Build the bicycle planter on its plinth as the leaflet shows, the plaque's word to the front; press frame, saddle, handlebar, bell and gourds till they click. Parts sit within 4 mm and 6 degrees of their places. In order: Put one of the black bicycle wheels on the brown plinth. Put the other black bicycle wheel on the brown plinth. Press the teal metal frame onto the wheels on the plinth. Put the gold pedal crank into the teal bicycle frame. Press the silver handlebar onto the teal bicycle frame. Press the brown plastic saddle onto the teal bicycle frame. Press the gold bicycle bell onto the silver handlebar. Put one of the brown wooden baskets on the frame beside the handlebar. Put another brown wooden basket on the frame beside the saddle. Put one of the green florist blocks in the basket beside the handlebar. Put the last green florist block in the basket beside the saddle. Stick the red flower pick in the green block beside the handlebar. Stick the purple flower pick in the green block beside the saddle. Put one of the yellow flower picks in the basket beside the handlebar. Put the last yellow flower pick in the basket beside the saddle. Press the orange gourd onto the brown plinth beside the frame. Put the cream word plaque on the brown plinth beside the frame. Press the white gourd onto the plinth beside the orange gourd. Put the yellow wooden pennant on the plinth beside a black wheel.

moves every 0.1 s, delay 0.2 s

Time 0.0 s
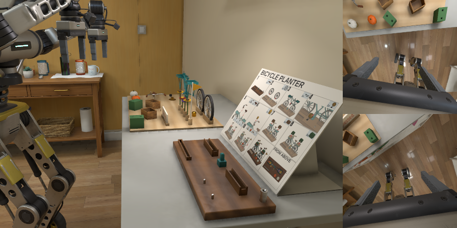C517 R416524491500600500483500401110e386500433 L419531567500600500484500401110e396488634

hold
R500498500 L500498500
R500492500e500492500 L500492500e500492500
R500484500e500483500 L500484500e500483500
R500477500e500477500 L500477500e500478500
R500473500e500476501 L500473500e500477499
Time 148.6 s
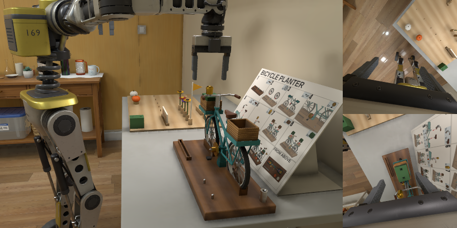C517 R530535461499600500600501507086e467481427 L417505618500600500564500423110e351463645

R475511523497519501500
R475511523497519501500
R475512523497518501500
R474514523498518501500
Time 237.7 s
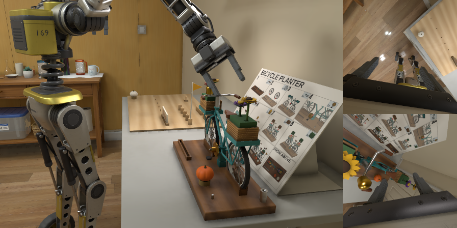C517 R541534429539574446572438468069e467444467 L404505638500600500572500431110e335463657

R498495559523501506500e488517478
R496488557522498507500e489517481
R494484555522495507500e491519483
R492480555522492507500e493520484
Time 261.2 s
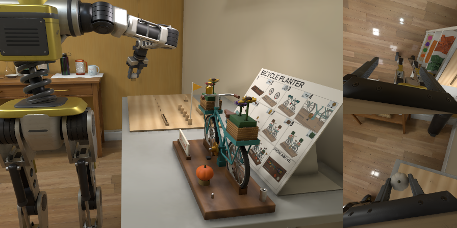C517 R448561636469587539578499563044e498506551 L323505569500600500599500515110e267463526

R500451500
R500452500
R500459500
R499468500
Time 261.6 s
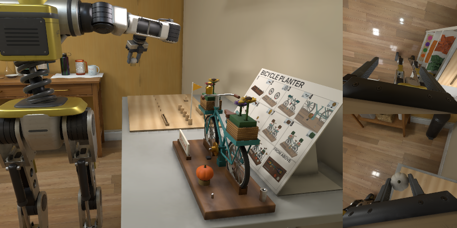C517 R448540636469587539578500563044e499500551 L323505569500600500599500515110e267463526

R499481501
hold
hold
hold
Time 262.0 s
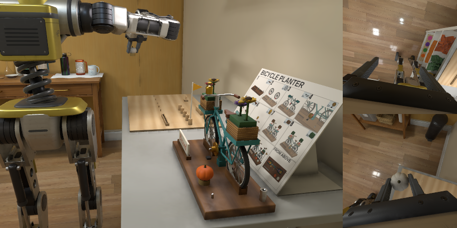C517 R448528636469587539578500563044e499497553 L323505569500600500599500515110e267463526

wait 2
B500500496
B500500489
B500500480
B500500473
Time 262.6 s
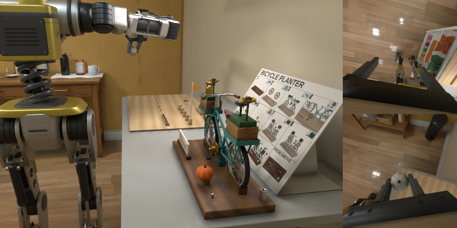C517 R449528636469587539578500562044e499497553 L324505570500600500599500515110e267463527

R501500499 B500500465
R501500499 L501500500 B500500458
B500500450
R501500500 B500500444
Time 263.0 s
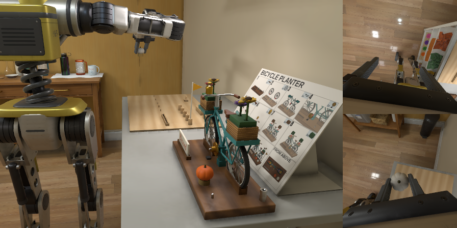C517 R462529629473587542583500555044e504497544 L331505575500600500600500506110e270463535

B500500438
B500500433
B500500428
R500500499 L501500501 B500500424
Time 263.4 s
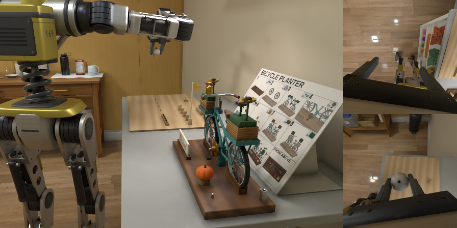C517 R485528614480587546592500540044e511497524 L347505583500600500599500489110e279463554

B500500421
B500500419
R500500500 B500500417
B500500415
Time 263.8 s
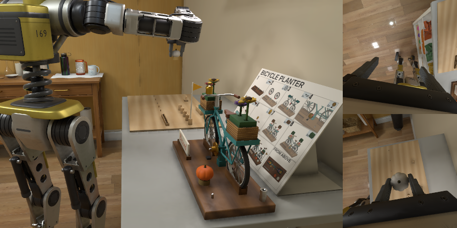C517 R511528588491587549598500518044e516497495 L369505590500600500594500466110e297463576

B500500415
B500500416
B500500418
B500500420
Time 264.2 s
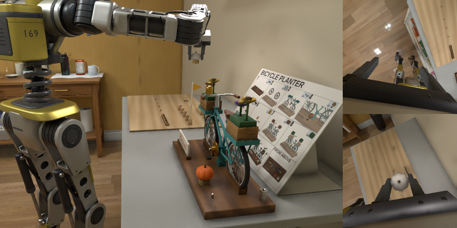C517 R532529554504587550600500493044e513497462 L395505590500600500583500444110e321463595

B500500422
B500500426
B500500431
L499500500 B500500436
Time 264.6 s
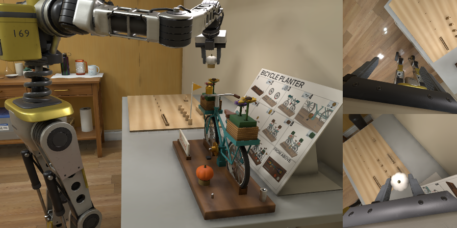C517 R543529518515587548595500470044e503497433 L419505585500600500567500426110e348463608

B500500441
B500500448
R500500501 B500500455
B500500462
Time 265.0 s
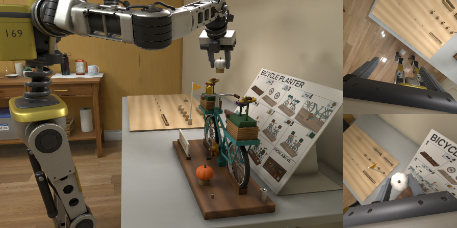C517 R545529488524587544588500453044e489497411 L436505578500600500553500415110e372463613

B500500469
B500500477
R500500501 L499500501 B500500485
B500500493
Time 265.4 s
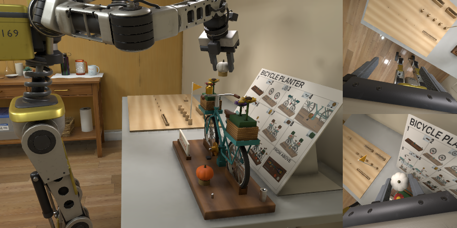C517 R544529471528587541583500444044e480497400 L445505572500600500543500410110e386463614

hold
hold
R490492491
R480485481
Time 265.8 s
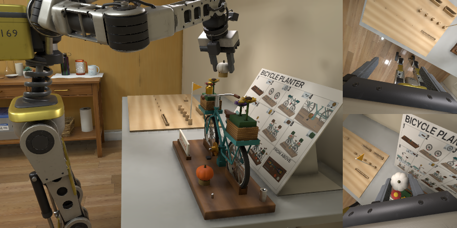C517 R544529468529587541581500442044e477497397 L446505571500600500541500409110e389463614

R470485471
R465491465
R464499460
R466507458
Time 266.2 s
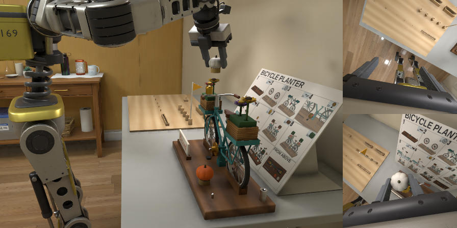C517 R534524460530587540581499442044e471494390 L446505571500600500541500409110e389463614

R470515457500500501500
R475521456
R482526456
R488530457e468487491
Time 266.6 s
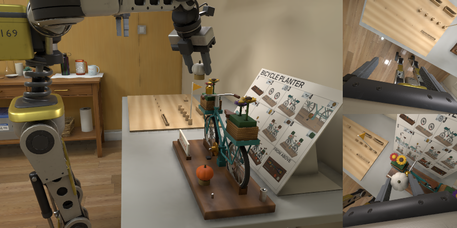C517 R520527442530587540581500442044e450485376 L446505571500600500541500409110e389463614

R494535459
R499538461
R502539461
R505539461
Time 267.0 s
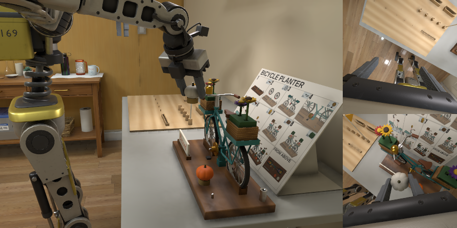C517 R516541424529586541581500442044e436478372 L446505571500600500541500409110e389463614

R509538461
R511538462
R513537462
R514537463
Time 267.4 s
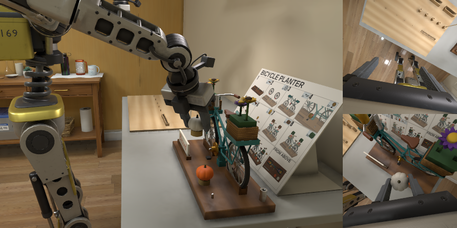C517 R518556409529586541581500442044e437480372 L446505571500600500541500409110e389463614

R514537466
R512536471
R508531480
R504524489499501501500
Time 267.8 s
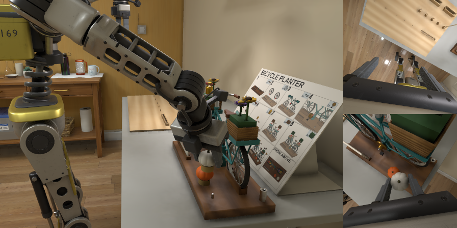C517 R524573392529586541581500442044e446486374 L446505571500600500541500409110e389463614

R502514495
R501505498500500500500
hold
hold
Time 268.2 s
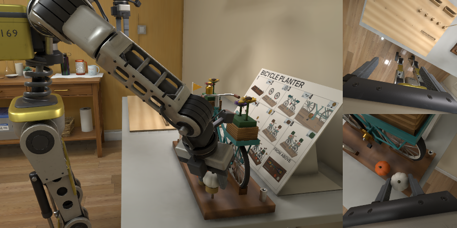C517 R526582388529587540581500441044e453491377 L446505571500600500541500409110e389463614

hold
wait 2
R501503501
R501505501
R501506500
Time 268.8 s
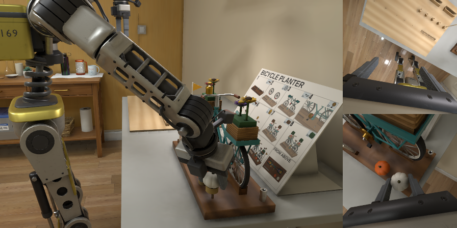C517 R525582388529587540581500441044e453491377 L446505571500600500541500409110e389463614

R500506500
R500506500
R500506500
R500506500
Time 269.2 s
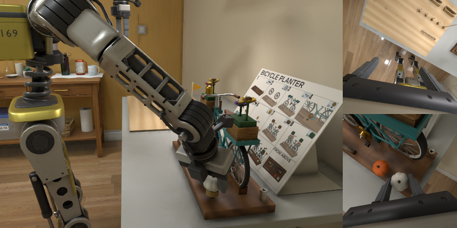C517 R526585388529587540581500441044e455492378 L446505571500600500541500409110e389463614

R500507500
R500506500
R500505500
R499503500500500501500
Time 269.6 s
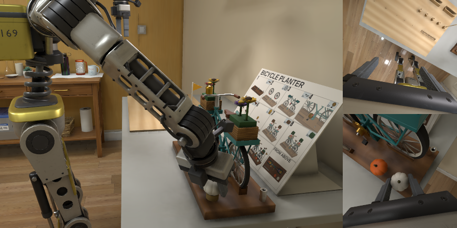C517 R526587388529587540581500441044e456493379 L446505571500600500541500409110e389463614

hold
hold
hold
hold
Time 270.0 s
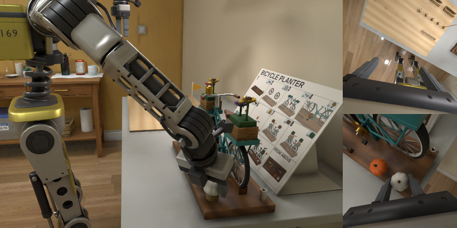C517 R526587388530587540581500441044e456493379 L446505571500600500541500409110e389463614

R499503500500500501525
R499501500
R498495498
R497486495
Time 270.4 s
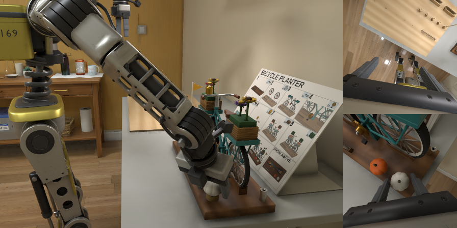C517 R526588388529587540581500442068e456494379 L446505571500600500541500409110e389463614

R494479491
R493475490
R495475492
R498477496
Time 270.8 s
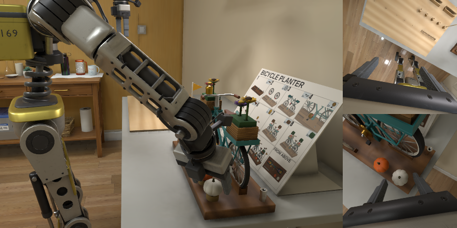C517 R524581385529587540581500441069e453491377 L446505571500600500541500409110e389463614

R500486499
R500495500
hold
hold
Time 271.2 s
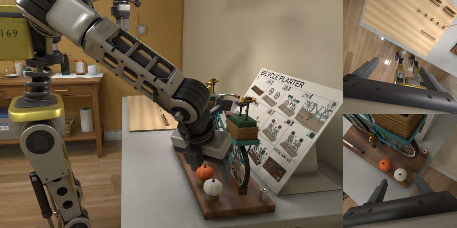C517 R523574384529587540581500441069e448487375 L446505571500600500541500409110e389463614

hold
R494496516499502501477
R487492533499505501500
R482488545498507501500
R480487549498508501500e481485495
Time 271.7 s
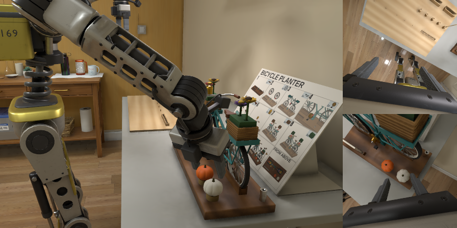C517 R521573388529587539580501440046e446486374 L446505571500600500541500409110e389463614

R480486552498508502500
R481486553499508502500
R482487553499509502500
R484487553499509502500
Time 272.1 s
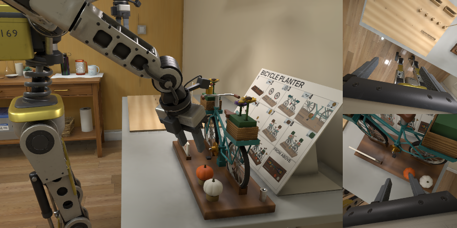C517 R513567409531589533572500431046e439479372 L446505571500600500541500409110e389463614

R486487553499509503500
R488487554498509503500
R491487554498509502500
R494486554499509502500
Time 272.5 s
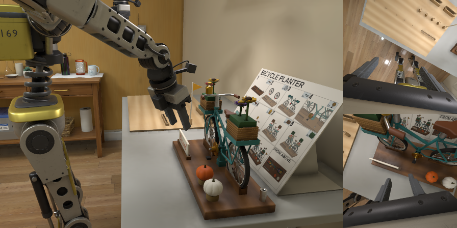C517 R507561432532591527563501422046e442478373 L446505571500600500541500409110e389463614

R497486554499509502500
R499486554499509502500
R502486554499509503500e548535537
R504486554499509503500e549530547
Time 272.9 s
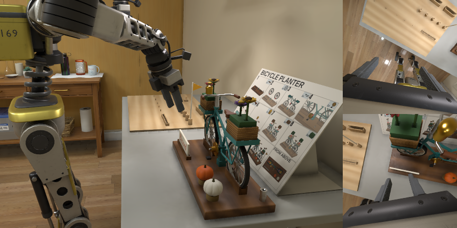C517 R505555455532592520553500415046e455490378 L446505571500600500541500409110e389463614

R507487554498509503500
R509488554498509503500
R512487554499509502500
R513486554499508502500
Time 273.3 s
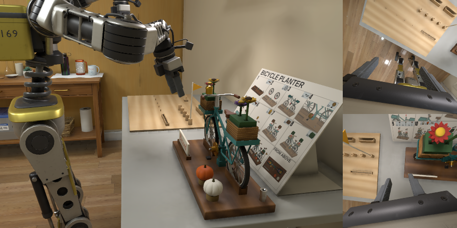C517 R508550478531594514541500409046e476503397 L446505571500600500541500409110e389463614

R515487553499508502500
R517487553499508502500
R518487552500508502500
R518487551500508502500e507489557
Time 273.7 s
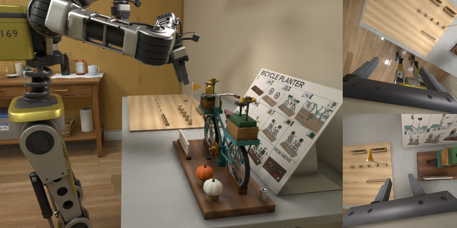C517 R514544501529595508529500404046e489507423 L446505571500600500541500409110e389463614

R517489546500507502500e503486552
R514490539500505502500
R509495523500503501500
hold
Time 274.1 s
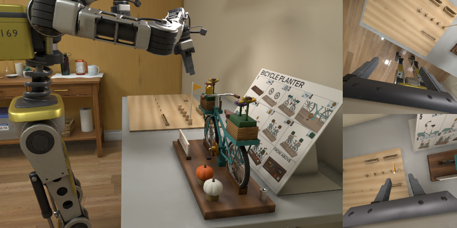C517 R522539521526597504518500402046e493503448 L446505571500600500541500409110e389463614

hold
hold
hold
R500500500
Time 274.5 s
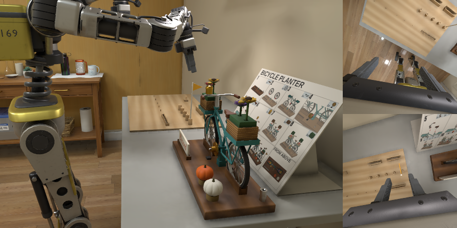C517 R523538525525597504516500401046e492501455 L446505571500600500541500409110e389463614

R503507500501499500480
R509520500
R513531500
R513534501
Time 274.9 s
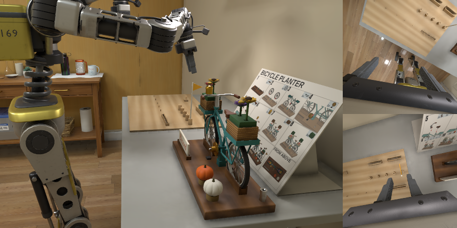C517 R524540525525597505517501401026e492502455 L446505571500600500541500409110e389463614

R510531501500499499500
R507524501
R504515501
hold
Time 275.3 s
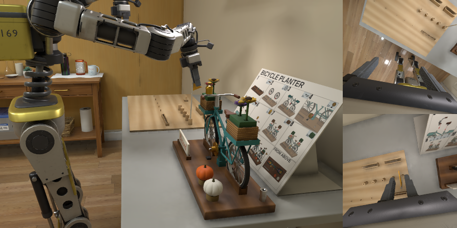C517 R529553525526597505517500402026e491507455 L446505571500600500541500409110e389463614

R500501500
hold
R500500500500500500474
hold
hold
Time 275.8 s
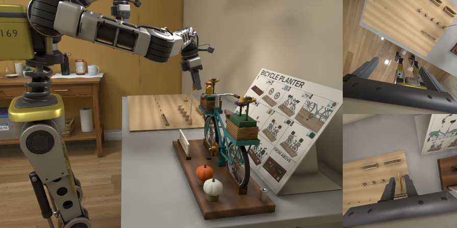C517 R530556525526596505518500402026e491509455 L446505571500600500541500409110e389463614

hold
R500495500
R500485500
R500475500
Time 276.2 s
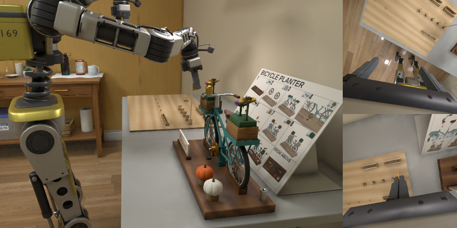C517 R530556525526596505518500402001e491509455 L446505571500600500541500409110e389463614

R500469500
R500474500e503486500
R500487500e502491500
R500497499e501496499
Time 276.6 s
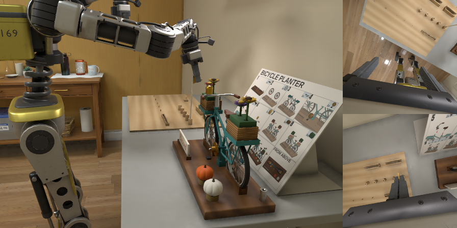C517 R530547525526596505518500402001e492505456 L446505571500600500541500409110e389463614

hold
hold
R508497487500505500500
R517494473500510500500
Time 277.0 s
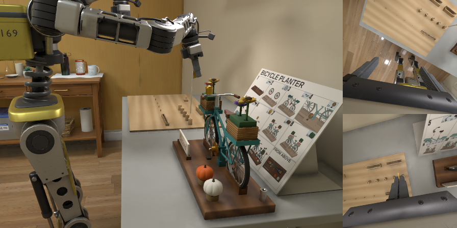C517 R530543525526596505518500402001e492502455 L446505571500600500541500409110e389463614

R525491462500513500500
R528490457500514500500
R529490454500515500500
R528489453500516500500
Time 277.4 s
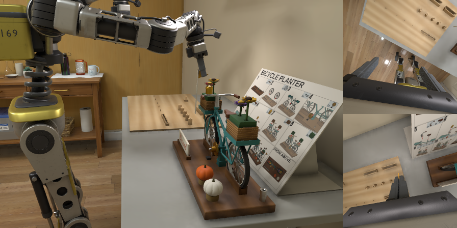C517 R536541516526596502506500400001e493502450 L446505571500600500541500409110e389463614

R526489452500517499500
R525489451500517499500e500491476
R524489450499516500500e500489479
R523488450499516500500e499490481
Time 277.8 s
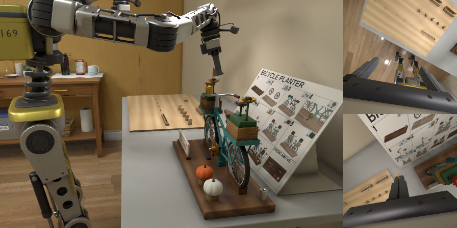C517 R546537498526596497486501401001e493500439 L446505571500600500541500409110e389463614

R520489450499516500500
R518488449499517499500
R515488448500517499500
R513488447500517500500
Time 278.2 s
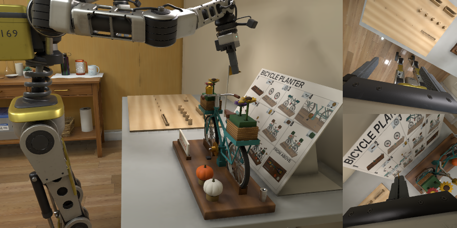C517 R557532474525596489459500409001e493496431 L446505571500600500541500409110e389463614

R511489446499517500500
R508489446499517499500
R505488446499516499500
R503488445499516500500e493490481
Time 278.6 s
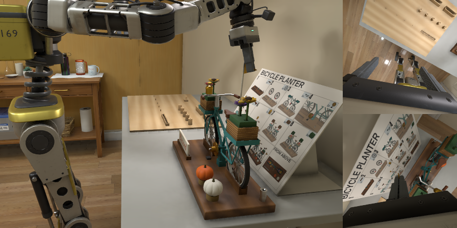C517 R562527451521596483438500422001e491493423 L446505571500600500541500409110e389463614

R500489446500516500500
R498489446500517500500
R496488446499517500500
R495488446499516500500
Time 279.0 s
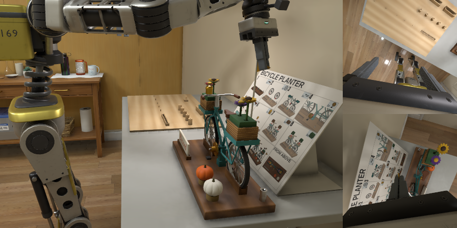C517 R563522428517596478421500439001e489489415 L446505571500600500541500409110e389463614

R493489446499516500500
R492490446499516500500
R491494447499516500500
R491503450499514500500
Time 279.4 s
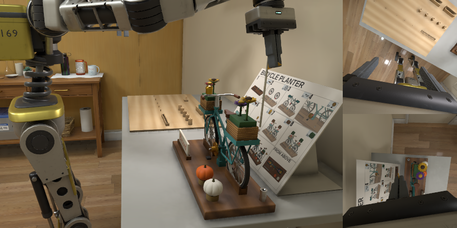C517 R560517405511596474408499460001e486486410 L446505571500600500541500409110e389463614

R493523463499511500500
R496541476499507499500
R498549485500504499500
R498547489500503500500e495516492
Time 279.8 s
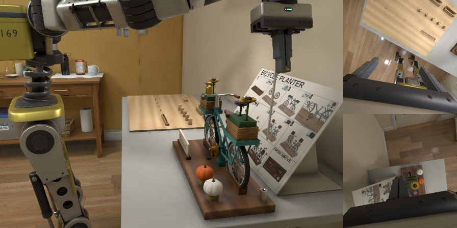C517 R556519385505596471402499480001e484486406 L446505571500600500541500409110e389463614

R498538493500502500500
R498527496500501500500
R499514498
hold
